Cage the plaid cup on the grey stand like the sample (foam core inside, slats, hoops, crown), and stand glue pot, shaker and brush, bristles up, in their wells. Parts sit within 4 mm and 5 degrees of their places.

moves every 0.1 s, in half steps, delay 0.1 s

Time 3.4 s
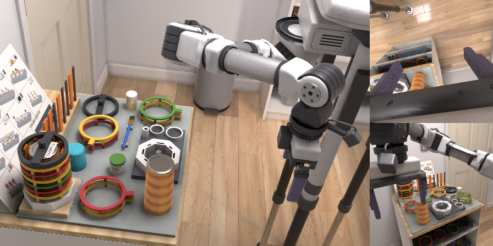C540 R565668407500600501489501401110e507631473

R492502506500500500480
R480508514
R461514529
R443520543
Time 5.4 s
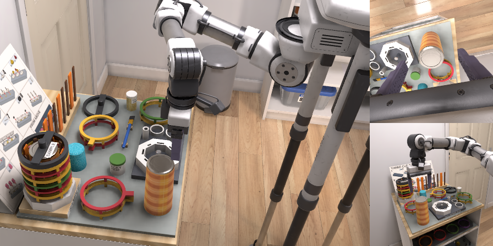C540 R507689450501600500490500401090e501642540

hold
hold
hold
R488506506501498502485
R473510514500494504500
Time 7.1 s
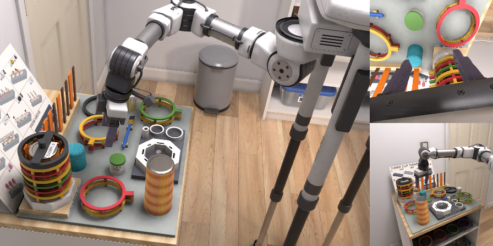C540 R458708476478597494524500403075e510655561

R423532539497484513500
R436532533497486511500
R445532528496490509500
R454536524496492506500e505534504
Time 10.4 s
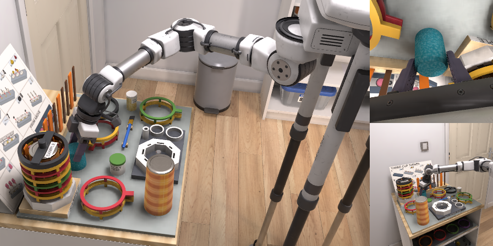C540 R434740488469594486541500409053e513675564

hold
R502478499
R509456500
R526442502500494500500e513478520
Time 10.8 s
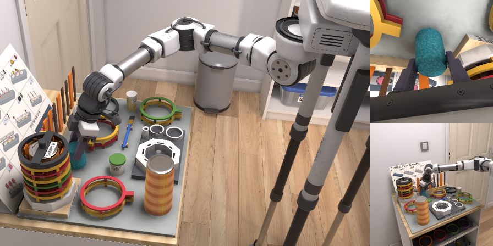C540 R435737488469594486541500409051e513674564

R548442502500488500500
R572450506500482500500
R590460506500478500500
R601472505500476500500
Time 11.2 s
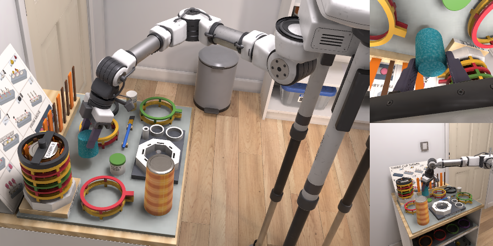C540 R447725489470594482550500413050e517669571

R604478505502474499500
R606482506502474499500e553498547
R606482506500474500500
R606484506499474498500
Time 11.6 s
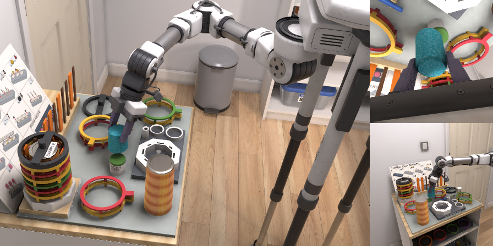C540 R469720490473594478565500424050e528666581

R604488505501474497500
R597498505500476500500
R585506504500478500500
R558518504499486498500
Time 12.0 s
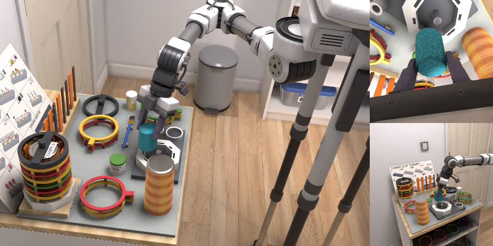C540 R490718491477594473577500437050e539665589

R532526502499492498500
R513520500
hold
hold
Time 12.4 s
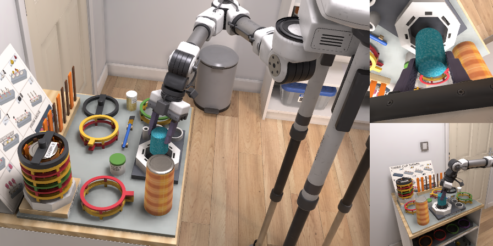C540 R496722491480594471581499441050e545667591

hold
R498500501
R498502501
R498504501
R497508499
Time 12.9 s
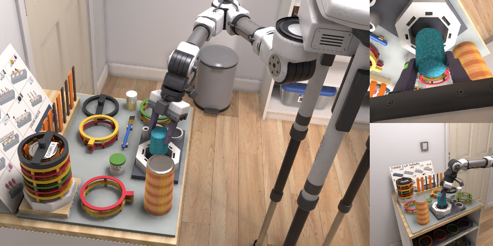C540 R496722491480594471581499441050e545667591

R499510498
R500512500
R500512500e498510496
R500510500e498510496
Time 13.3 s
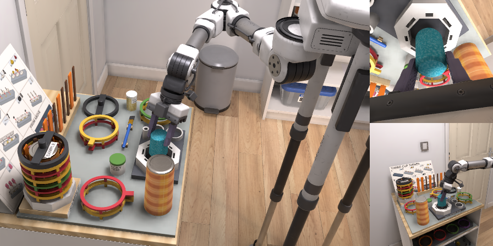C540 R496725491480594471581499441050e545668591

R500510500e501512497
R500512500e503508501
R500498500
hold
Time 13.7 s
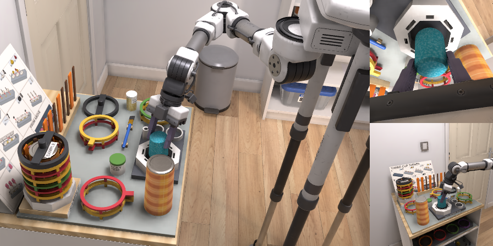C540 R496727491480594471581500441052e545670591

hold
hold
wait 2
R500498500
R500494500
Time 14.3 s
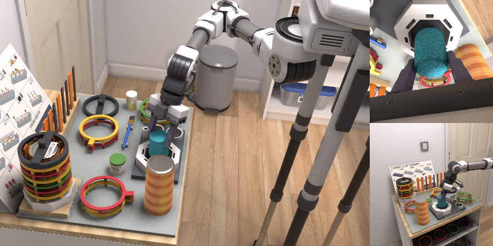C540 R496725491480594471581499441054e545669591

R500492500
R502492499
R502492499
R502490499
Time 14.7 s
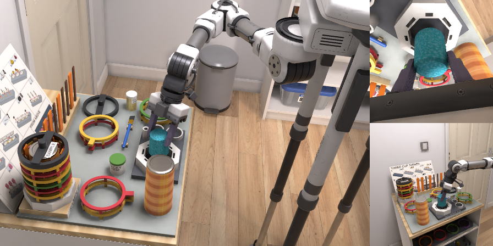C540 R496724491480594471581499441055e545669591

hold
R500502500
R498508501
R498510501
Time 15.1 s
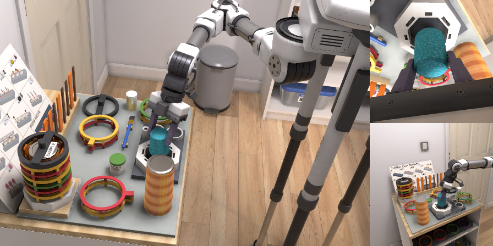C540 R496723491480594471581499441055e544668591

R500512500
R500512500
R500510500
R502512499
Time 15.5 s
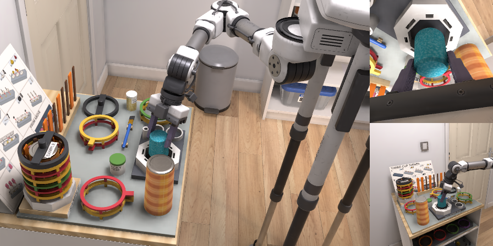C540 R496726491480594471581500441055e545669591

R500512500
R500512500
R500510500
R500510500
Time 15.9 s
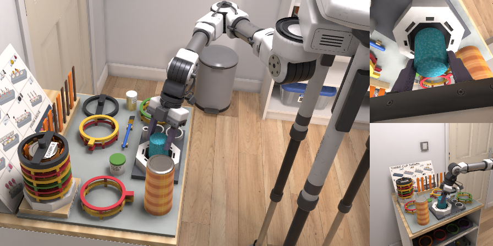C540 R496728491480594471581499441055e545670591

R500512500
R500512500
R500510500
R500510500
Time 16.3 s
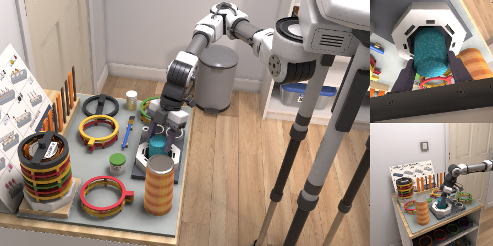C540 R496730491480594471581499441055e545672591

R500512500
R500512500
R500510500
R500510500
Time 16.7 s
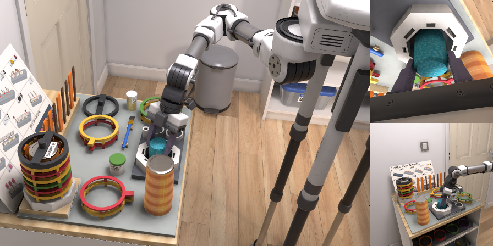C540 R496733491480594471581499441055e545673591

R500512500
R500512500
R500500500
hold
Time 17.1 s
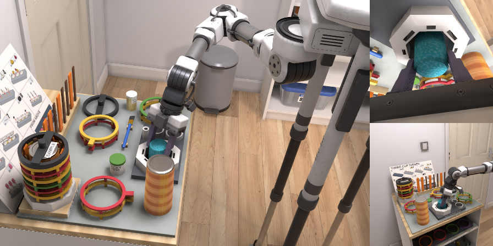C540 R496734491479594471581500441055e545673591

hold
hold
hold
hold
R500500500500500500513
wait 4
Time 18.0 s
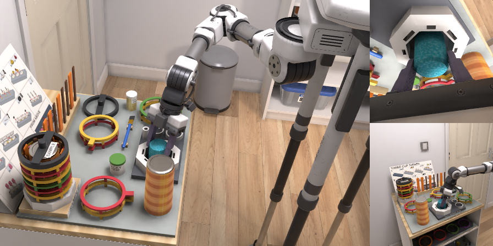C540 R496734491480594471581499441055e545673591

hold
hold
R500488500
R500468500
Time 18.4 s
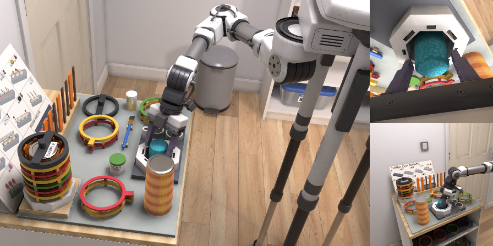C540 R496734491480594471581499441068e545673591

R501450497502500499500
R503442492
R502440477505500497500
R502440456510498493527
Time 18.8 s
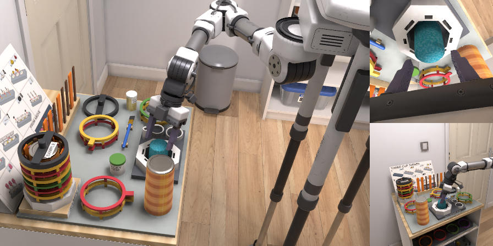C540 R496727491480594472581499441068e543667590

R503442436514498488500
R504444424516500487500e394448419
R504448419517500489500e398452406
R504452419519498488500
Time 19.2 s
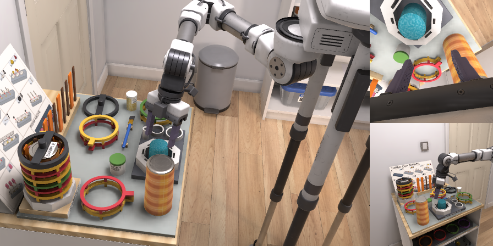C540 R497712478487597481581499441076e525656578

R505454417518498486500
R504454415518500486500
R505468426516500487500
R503486445512500492500
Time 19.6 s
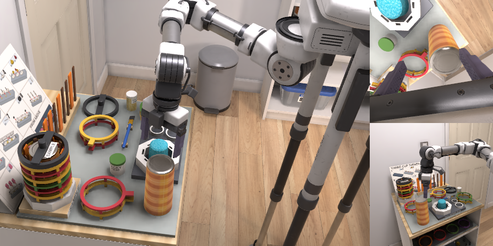C540 R497702461496600495581500442095e507645554

R502498468506500495500
hold
hold
hold
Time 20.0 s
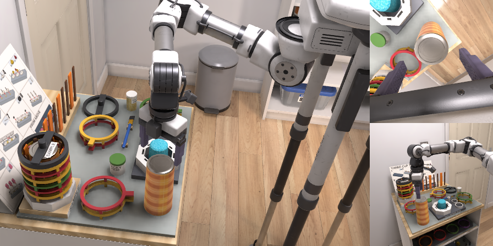C540 R498700453501600501581500442095e502643543

hold
R500516500
R500532500
R500540500
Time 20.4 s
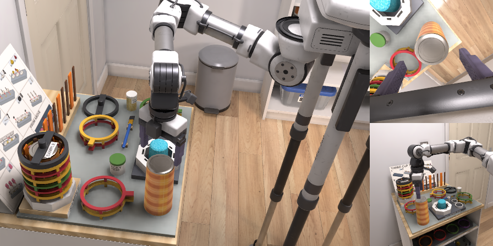C540 R498702453501600501581500442095e502643543

R498542501
R500544500
R500544500
R500538500
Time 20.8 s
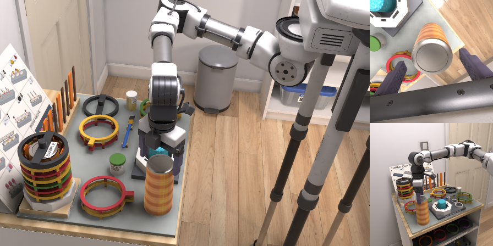C540 R498711453501600501581500442095e501648543

R500532500
R500518500
R500506500
hold
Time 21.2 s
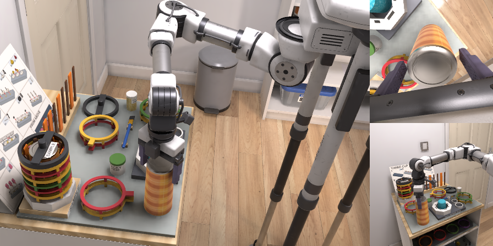C540 R498717453501600501581500442095e500651543

R500500500500500500460
R500500500500500500460
R500500500500500500460
R500500500500500500460
R500500500500500500460
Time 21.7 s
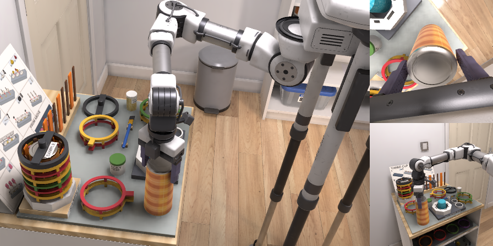C540 R498717453501600501581500442077e500651543

R500500500500500500490
R500488500500500500490
R500468500500500500490
R498450505
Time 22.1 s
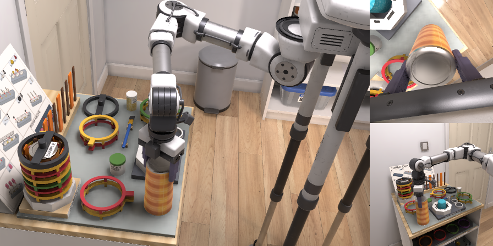C540 R498717453501600501581500442072e500651543

R501438515
R500432531
R499430550
R497438569
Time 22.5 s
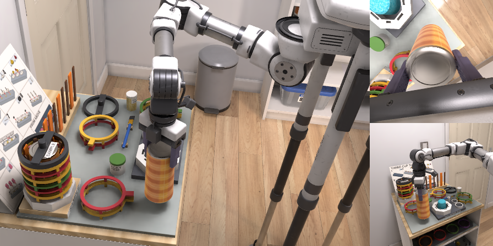C540 R498704456501600501581500442072e503645547

R497448582
R496458589
R496466594
R497478591
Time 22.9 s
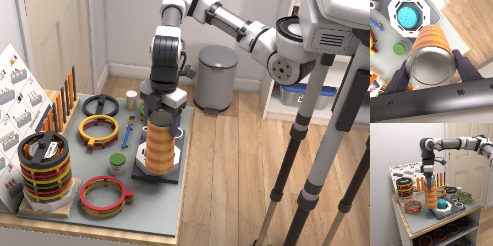C540 R497693473501600500581499442072e512641562

R497488582
R499504564
R499522538
R499534516
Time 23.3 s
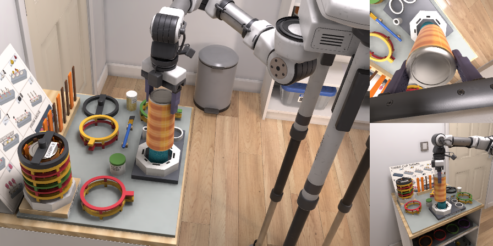C540 R496690490501600500581499442072e524643575

R497538504
R498538501
R500536500
R502526499
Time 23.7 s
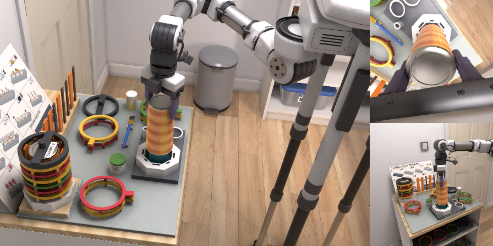C540 R496698492501600500581499442072e525648577

R502512499
R500502500
hold
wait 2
R498500501
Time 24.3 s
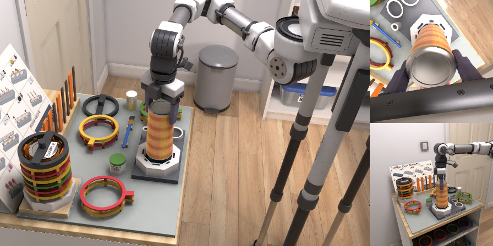C540 R496702492501600500581499442072e525649578

R496502500
R497504499
R499506498
R500508500
